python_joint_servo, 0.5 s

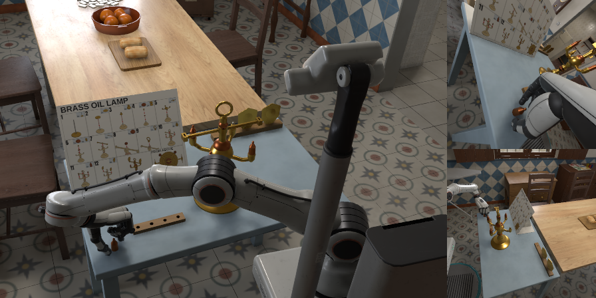R joints -69 63 53 -66 110 82, 397 557 776, -11 -15 -98, 71 -70 3, 23, tips 21 36 176, 22 98 178, 9 62 105, -14 57 93, -31 55 84. Torso joints 462. Camera -686 578 1975, 75 -24 -62, -27 -96 5
arm.servo_j([-1.209, 1.095, 0.931, -1.157, 1.920, 1.434])
arm.gripper.move(0.023)
arm.move_thumb(0.021, 0.036, 0.176)
arm.move_index(0.022, 0.098, 0.178)
arm.move_middle(0.009, 0.062, 0.105)
arm.move_ring(-0.014, 0.057, 0.093)
arm.move_little(-0.031, 0.055, 0.084)
torso.move(0.462)

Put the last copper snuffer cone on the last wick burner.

arm.gripper.move(0.000)
arm.move_thumb(0.021, 0.052, 0.176)
arm.move_index(0.023, 0.081, 0.178)
arm.move_ring(-0.014, 0.057, 0.094)
arm.move_little(-0.030, 0.056, 0.084)
